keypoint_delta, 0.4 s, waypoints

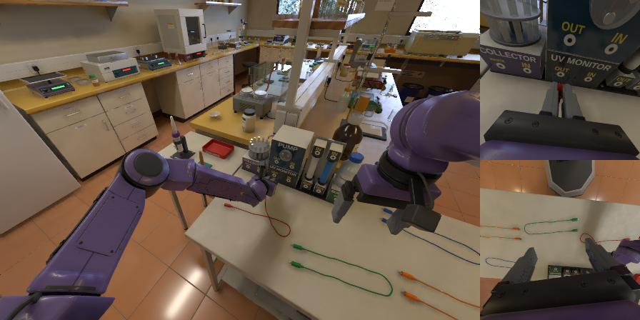R 250 320 198, 0 100 0, -97 0 23, 94. L 133 566 542, 43 50 75, 87 -1 -50, 13. Base. Camera 1423, 0 64 77, 100 0 0

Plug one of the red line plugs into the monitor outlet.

R500500500 L508504516488500507512500493 B500500501
